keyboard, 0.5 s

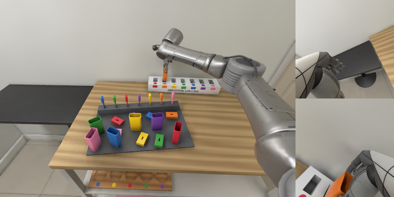R 111 408 796, 0 100 1, 7 -1 100, 29, tips 13 19 134, 16 81 135, 7 48 68, -12 47 60. L -493 226 284, 0 100 0, 31 0 -95, 104, tips 9 10 133, 25 -112 135, 7 -113 135, -11 -113 131. Base. Head -18 39. Camera 1354, 0 63 77, 100 0 0

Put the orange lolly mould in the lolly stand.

R> d1 f13 x15
